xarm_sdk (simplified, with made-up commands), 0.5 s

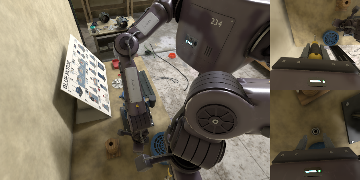R 434 53 64, 0 -1 -100, -62 -79 1, 52. L 448 248 386, -1 -1 -100, -42 -91 1, 32. Base. Camera 573 278 821, -33 -57 -75, -85 53 -3
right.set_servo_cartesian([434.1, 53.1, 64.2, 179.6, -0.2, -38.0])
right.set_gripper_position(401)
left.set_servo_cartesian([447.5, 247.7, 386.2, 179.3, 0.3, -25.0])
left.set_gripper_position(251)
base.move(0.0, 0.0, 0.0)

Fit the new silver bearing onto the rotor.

right.set_servo_cartesian([434.6, 52.0, 55.3, 179.9, -0.3, -38.0])
left.set_servo_cartesian([447.4, 247.1, 386.5, 179.3, 0.3, -25.0])
left.set_gripper_position(0)
base.move(0.0, 0.1, 0.0)
